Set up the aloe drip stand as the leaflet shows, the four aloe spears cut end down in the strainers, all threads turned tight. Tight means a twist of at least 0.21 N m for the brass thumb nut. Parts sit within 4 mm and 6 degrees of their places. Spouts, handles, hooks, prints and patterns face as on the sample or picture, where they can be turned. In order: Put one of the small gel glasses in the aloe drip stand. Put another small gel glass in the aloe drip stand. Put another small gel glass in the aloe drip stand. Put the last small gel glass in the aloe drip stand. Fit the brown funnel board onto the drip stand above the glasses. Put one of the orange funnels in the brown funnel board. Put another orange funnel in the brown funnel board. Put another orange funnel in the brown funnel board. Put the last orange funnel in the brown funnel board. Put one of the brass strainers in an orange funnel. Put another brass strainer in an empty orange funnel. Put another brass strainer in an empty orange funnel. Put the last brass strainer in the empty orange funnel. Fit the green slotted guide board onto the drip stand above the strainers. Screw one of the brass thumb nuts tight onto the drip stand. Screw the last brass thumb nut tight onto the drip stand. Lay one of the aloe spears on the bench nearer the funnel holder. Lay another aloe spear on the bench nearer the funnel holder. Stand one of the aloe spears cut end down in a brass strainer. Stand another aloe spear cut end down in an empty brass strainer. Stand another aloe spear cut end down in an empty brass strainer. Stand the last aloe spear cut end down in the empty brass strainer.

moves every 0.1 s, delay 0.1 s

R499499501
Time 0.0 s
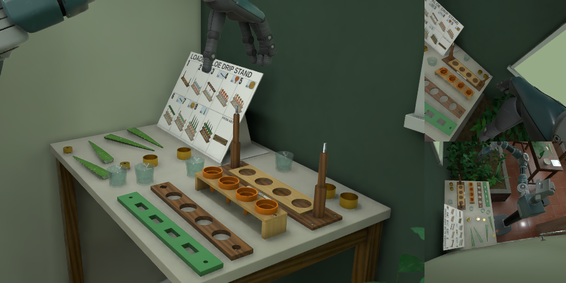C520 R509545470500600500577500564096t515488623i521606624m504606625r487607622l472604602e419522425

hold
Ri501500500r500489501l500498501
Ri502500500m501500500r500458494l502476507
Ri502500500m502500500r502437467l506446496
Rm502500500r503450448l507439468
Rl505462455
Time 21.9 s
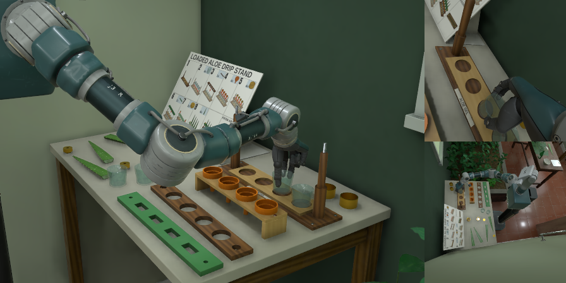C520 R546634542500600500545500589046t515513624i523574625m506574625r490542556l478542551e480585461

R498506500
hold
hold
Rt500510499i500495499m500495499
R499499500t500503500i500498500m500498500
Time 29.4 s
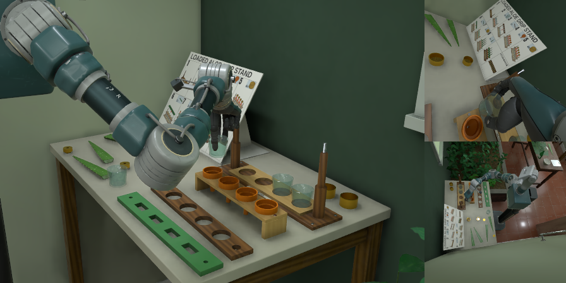C520 R507616560500600500527500596046t515515624i524576626m506576626r490542556l478542551e478587460

R553497496500510499500
R549509497500510499500
R542521497500509499500
R527528498500506499500
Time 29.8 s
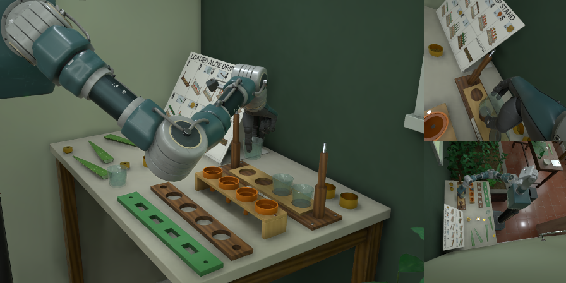C520 R530618558499600500541500591046t515515624i524576626m506576626r490543556l478542551e482585465

R513530499
R504525500
R500516501
R498508501
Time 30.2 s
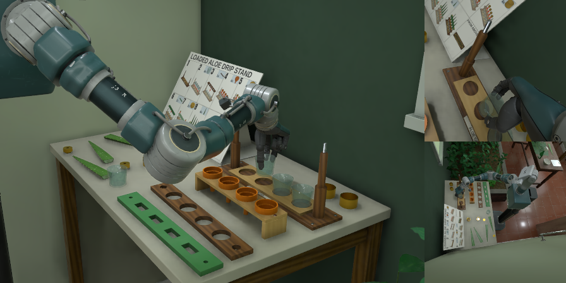C520 R537629558500600500544500590046t515515624i524576626m506576626r490543556l478542551e481587468

hold
hold
hold
R498503499
R498506498
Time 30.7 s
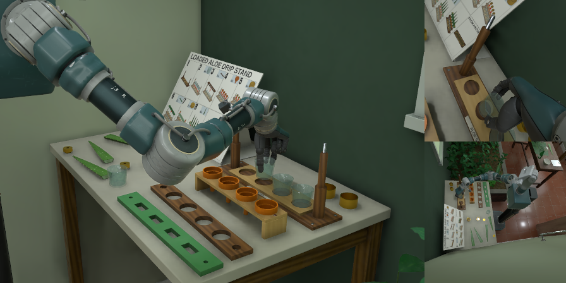C520 R536631558500600500544500590046t515515624i524576626m506576626r490543556l478542551e480588468

R498509498
R499509500
R498508501
R498506501
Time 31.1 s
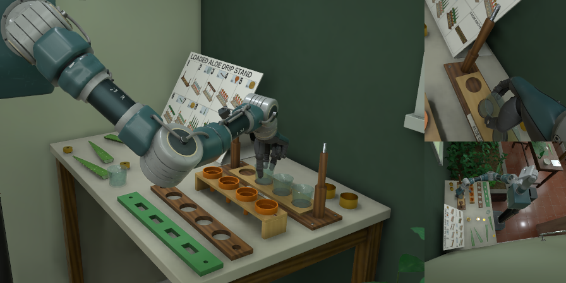C520 R536635557500600500544500590046t515515624i524576626m506576626r490543556l478542551e479589468

R499503500
hold
hold
Rt501506499i499497499m500497499
Rt499500500i499500500m500499500
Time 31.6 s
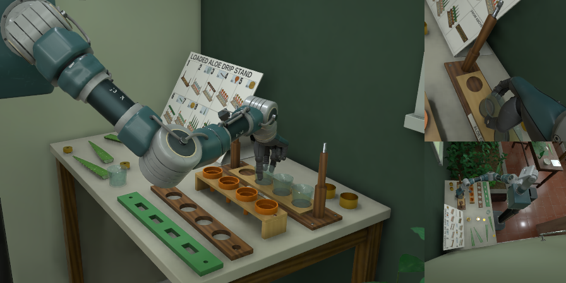C520 R536636557500600500544500590046t515515624i524576626m506575625r490543556l478542551e479590468

R499499500t500499500i500501500m500501500
Rt500499500i500502500m500502500
Rt500498500i500502500m500503500
R498497501t500497500i500503500m500503500
R498492501t500493500i500509500m500509500r500500503l501498502
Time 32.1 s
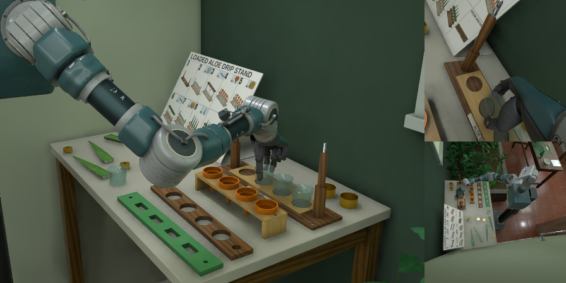C520 R536636557500600500544500590051t515512624i524579625m506578626r490543556l478542551e479590468

R498487501t500489500i500513500m500513500r500499504l500499503
R498479500t500493500i500510500r500498507l501498506
R494472500500499500500l500499503
R481470501500495500500r500500504
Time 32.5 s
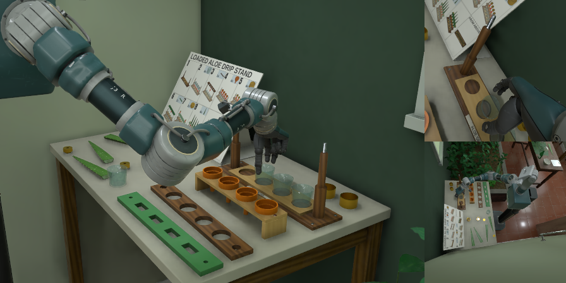C520 R536629557500600500544500590073t515503624i524591626m506591626r490541562l478540556e480588467

R466474502500490500500r500500502l500500502
R454485501500486500500r500500502
R446496501500484501500
R443501501500484501500r500500502l501500501
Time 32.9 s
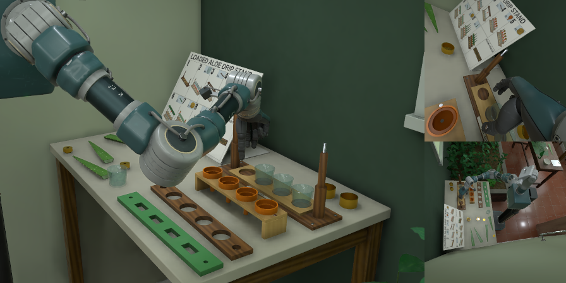C520 R520620557501600500529500596074t515502624i524591626m506592626r490541565l478540558e480586462

R443501502500483501500l501500501
R443501502499483500500
R443501502500483500500l500499501
R443501501500483501500
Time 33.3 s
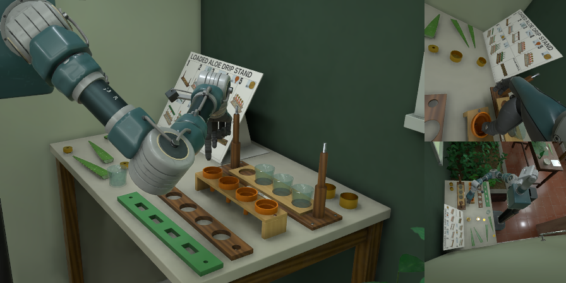C520 R499621558501600500508500600074t515502624i524591626m506592626r490541566l479540559e476588457

R443501501500484501500
R444501501500484501500
R443501501500483501500
R443501502500483500500
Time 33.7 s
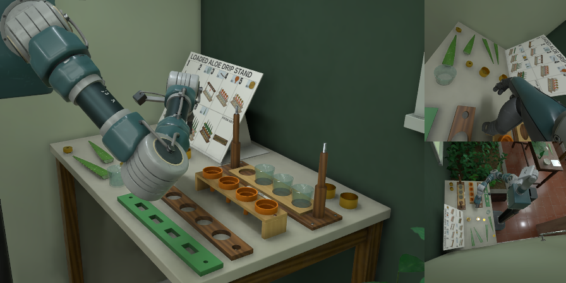C520 R471621558500600500479500598074t515502624i524591626m506592626r490541566l478539559e473590455

R444501502500483500500
R444501502500483501500
R446502501499484501500
R456507501499488500500
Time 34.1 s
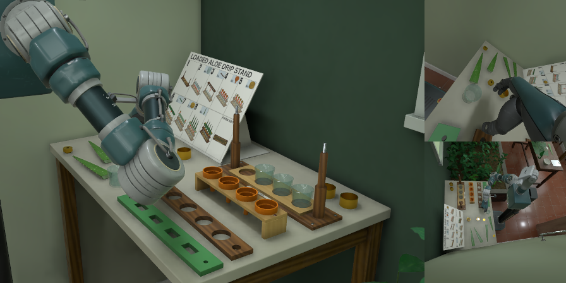C520 R447622559500600500455500589074t515502624i524591626m506592626r490541566l478539559e471594460

R468513501500491500500
R482515500
R493514500500498500500
R498508500
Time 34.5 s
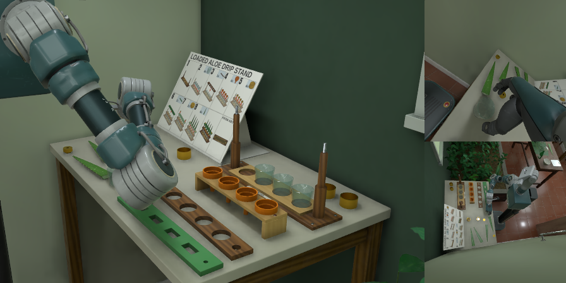C520 R436627559500600500446500584074t515502624i524591626m506592626r490541566l478539559e468599463

hold
hold
R499505502t500503500i500498500m500497500
R499510503t500505500i500496500m500495500
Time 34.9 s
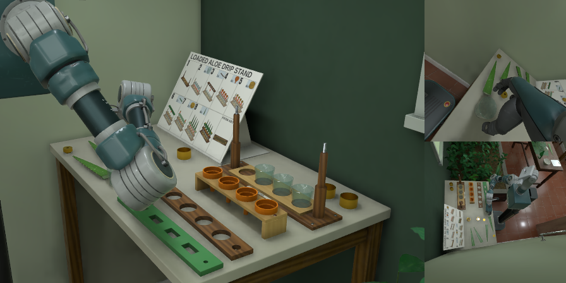C520 R436629559500600500445500583074t515502624i524591626m506592626r490541566l478539559e467599463

R498516503t500505500i500496500
R498519502t500505500i500496500m500495500
R499517501t500505500i500496500m500495500
R499512501t499504500i500496500m500495500
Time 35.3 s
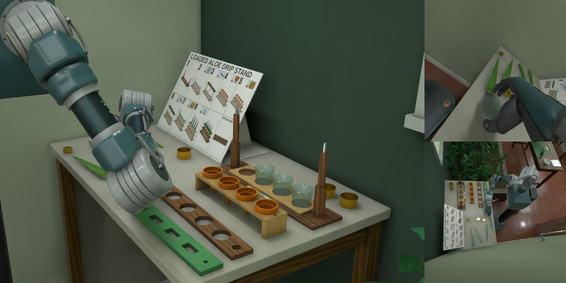C520 R435635560500600500445500584064t516508624i524587626m506586626r490541566l478539559e465601463

R499507501t499504500i500496500m500495500
Rt500504500i500496500m500495500
Rt500504500i500495500m500495500
Rt500504500i500495500m500495500
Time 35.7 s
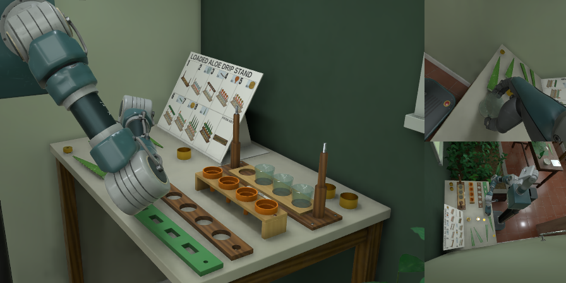C520 R436639560500600500445500584052t515513624i524581626m506579626r490541566l478539559e464601462

Rt500504500i500495500m500495500
Rt500499500i500495500m500500499
Rt500502500i500499500m500498499
Rt500507499i500498499m500497499r500500498l501500499
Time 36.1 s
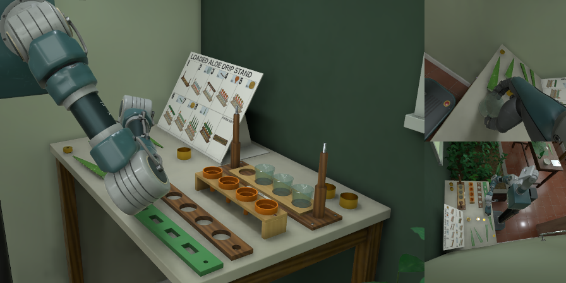C520 R435638560500600500445500584048t515513625i524577626m506577625r490541566l478539559e464601462

Rt501513499i499497499m500495499r500500497l501500497
Rt501513498i499495499m500494499
R499498500i499494500m500493499r500500497l501501497
R499494500r500500497l501501497
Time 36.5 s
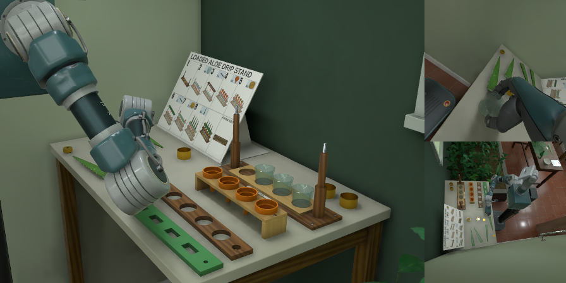C520 R436638560500600500445500584046t515516624i524577625m506576625r490540564l479539557e464601462

R500487501
R503477501500501500500r500500497l500500498
R508469502500503500500
R520464504500508500500t500512499r500501497l500500498
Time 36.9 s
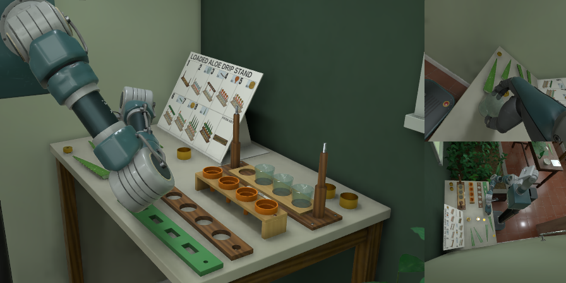C520 R437631560500600500446500584046t515515624i524577626m506576625r490540560l479540554e466600463

R532464506500511500500
R540466507500514500500
R544468508500515500500i500494499r500501498l500501499
R545468508499515500500
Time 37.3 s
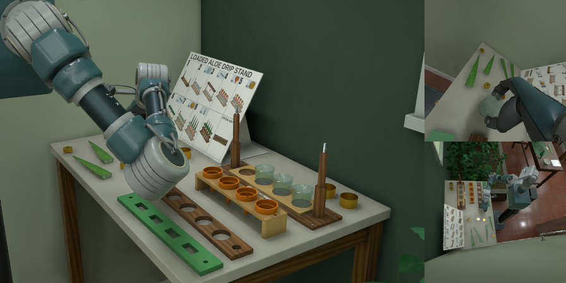C520 R452616563500600500462500592046t515515624i524577626m506575626r490541558l479540552e473595465

R545468508500515500500
R545469508500516499500
R545469507500516499500r499501499l500501499
R545470508500515499500
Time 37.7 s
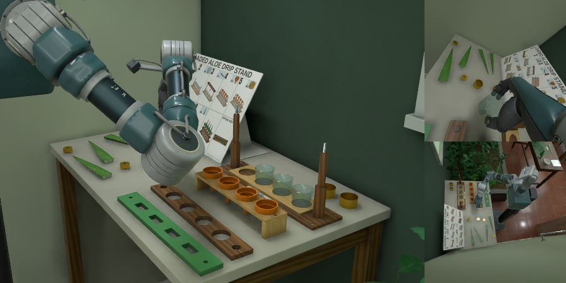C520 R472602566500600500484500599046t515515624i524576626m506575625r490542557l478541551e480588467

R546471508500516500500
R548475509500517500500
R550480508500517499500
R551489508500517499500
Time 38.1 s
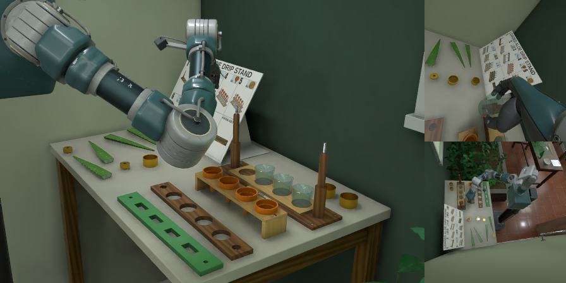C520 R494591569499600500509500600046t515515624i524576626m506575625r489543556l478542550e486581472

R551499508500518499500
R547515508500517499500
R541530507500514499500
R531543505500510499500
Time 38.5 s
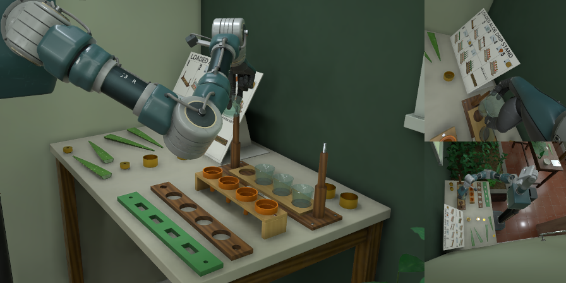C520 R516593572499600500534500594046t515515624i524576626m506575625r489543556l478542550e489578477

R521550504500508499500
R513554503500505499500
R507554502500503499500
R502548501
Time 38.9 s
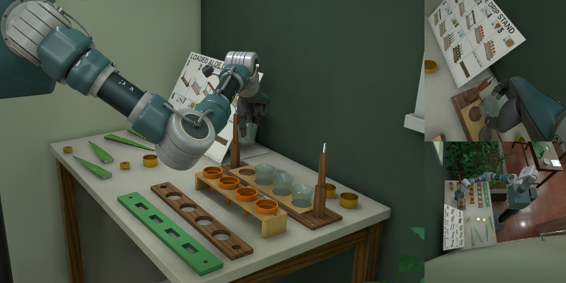C520 R525615574499600500544500590046t515515624i524576626m506575625r489543556l478542550e485585478

R500539500500501499500
R499527500
R498516500
R498507501
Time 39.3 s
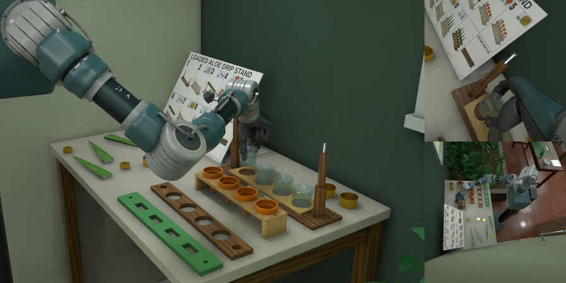C520 R526630574500600500545500589046t515515624i524576626m506575625r489543556l478542550e481591478

R498502501
hold
hold
R499501498
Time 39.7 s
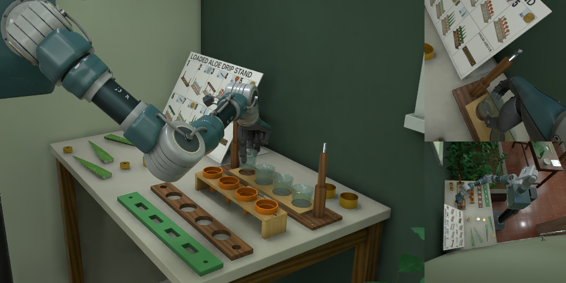C520 R526631574500600500545500589046t515515624i524576626m506575625r489543556l478542550e480591478

R499504497
R499508497
R498510499t502512498i499495499m500493498
R498509500
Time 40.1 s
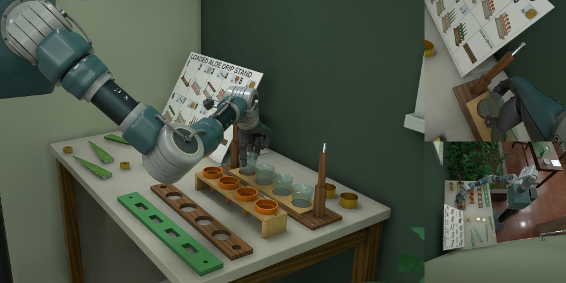C520 R526634573500600500545500589046t515515624i524576626m506575625r489543556l478542550e479592477

R499506501
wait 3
Rt500506500i500497500m500497500
Rt499500500i500499500m500499500
Rt500499500i500501500m500501500
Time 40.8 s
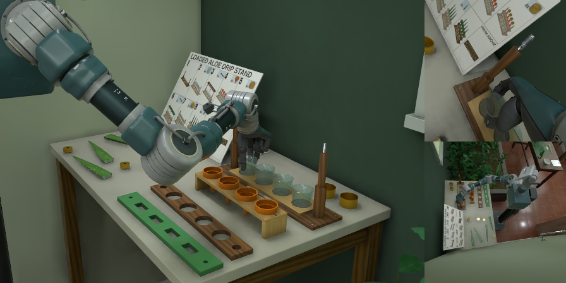C520 R526636573500600500545500589046t516515624i524576625m506575625r489543556l478542550e479593477

R499499500t500499500i500502500m500502500
R498498500t500498500i500503500m500503500
R498497500t500498500i500503500m500503500
R499493501t500493500i500508500m500510500r500499504l500499503
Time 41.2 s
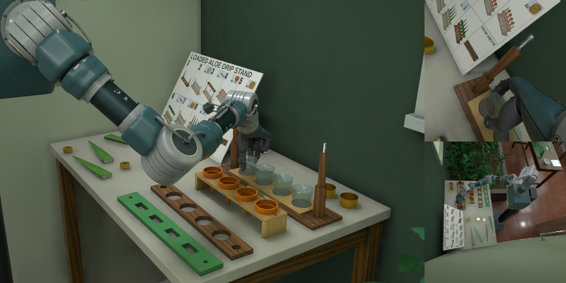C520 R526636573500600500545500589050t516513624i524578625m506577625r489543556l478542550e479593477

R499488501t500491500i500511500m500512500
R498480500t499493500r501497504l501498506
R496475496500501500500r500499505l501499503
R490476485500504500500r500499505
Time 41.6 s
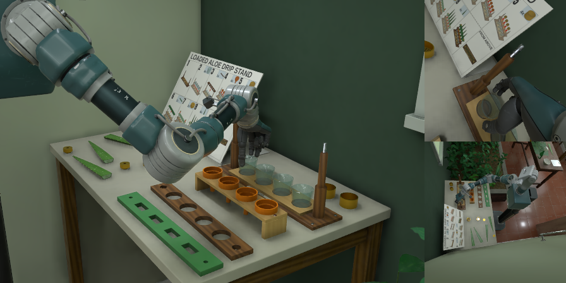C520 R526632573500600500545500589068t516505624i524588626m506588626r490542559l478541553e480591477

R482481472500507500500r500500504l500500502
R476489462500510500500
R472497456499512500500r500500502
R471501455499512500500l501500502
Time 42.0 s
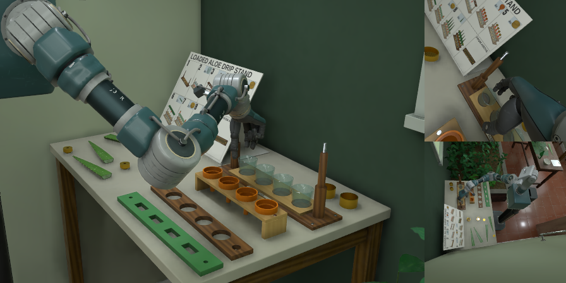C520 R520623562500600501554499584072t515503624i524590625m506590625r490540565l478540557e477590465

R471502455500512500500
R472502455500512500500
R472501455499512501500
R472501455499512501500
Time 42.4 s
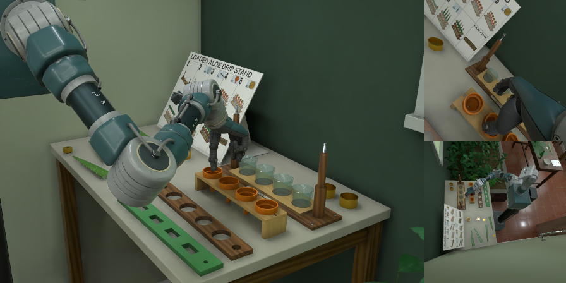C520 R509623544501600501567499574072t515503624i524590625m506590625r490540566l479539559e467588444

R472503455500512500500
R473508458500511500500
R476516463499510500500
R483523475499507500500
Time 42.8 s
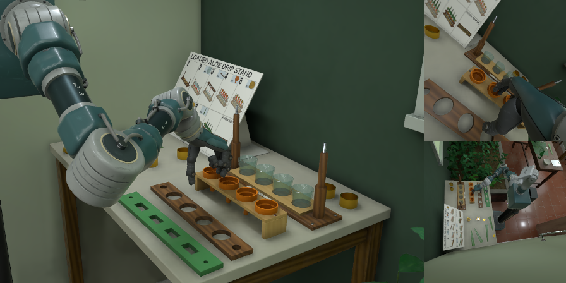C520 R496625522500600501580499559072t515503624i524590625m506590625r490540566l479539559e456576426

R490527486
R496523494500501500500
R498516499500501500500
hold
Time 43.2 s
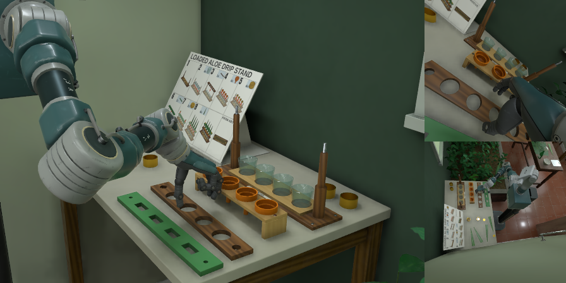C520 R491636514500600501584500554072t515503624i524590625m506590625r490540566l479539559e449573421

R498502501
R499500500
R499500500
hold
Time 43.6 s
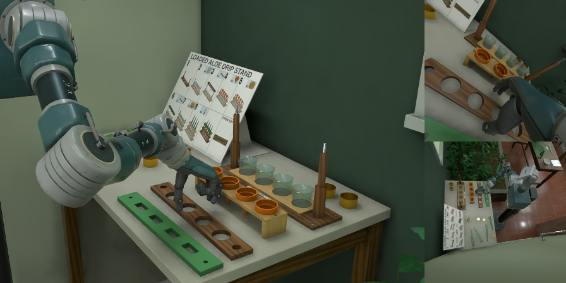C520 R491638514500600500585500553072t515503624i524590625m506590625r490540566l479539559e449575421

R499503501
R499507502
R499512502e499505502
R499515501500501500500e499505502
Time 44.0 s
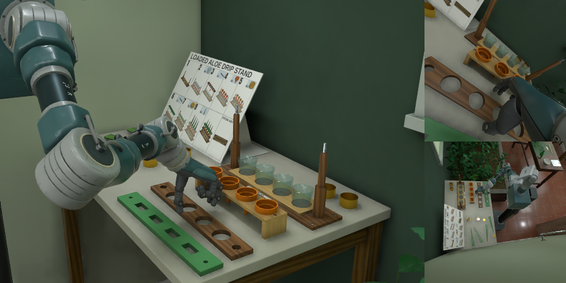C520 R491640514500600501585500553072t515503624i524590625m506590625r490540566l479539559e448576421

R499513500e497505501
R499509501500500500500
R499505501
hold
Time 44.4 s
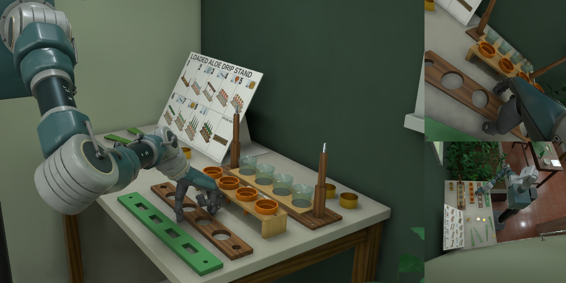C520 R491645514500600501585500553072t515503624i524590625m506590625r490540566l479539559e447579423

hold
Rt500506500i500495500m500494500
Rt500512500i500489500m500489500
Rt500512500i500488500m500488500
Rt500511500i500488500m500488500
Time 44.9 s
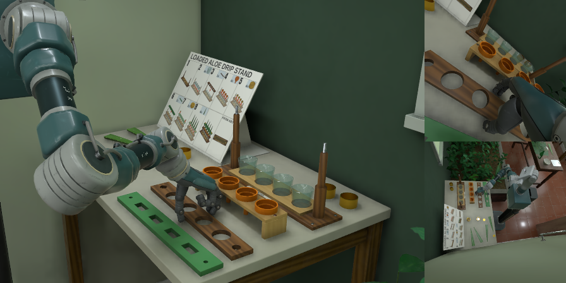C520 R491645514500600501585500553062t515508624i524585625m506585625r490540566l479539559e447579423

Rt500503500i499499500m501500500r500500499
Rt501513499i499496500m500496499r500500497l500500498
Rt502523496i499492499m500492498
Rt502525495i499490498m500490497r500500497l501500497
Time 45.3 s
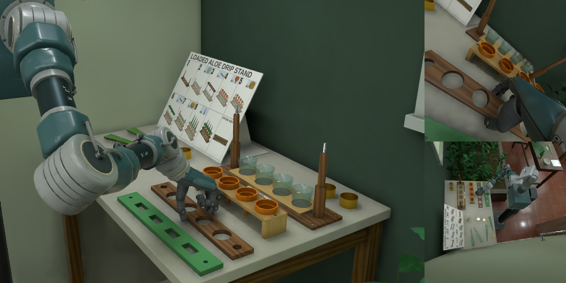C520 R491645514500600501585500553052t515514625i524580626m506580625r490540565l479540558e447579423

Rt502526495i499485498m500486497r500500497
Ri499484498m499485497r500500497l501501498
Rr500500497l500500498
Rr500500497l500500498
hold
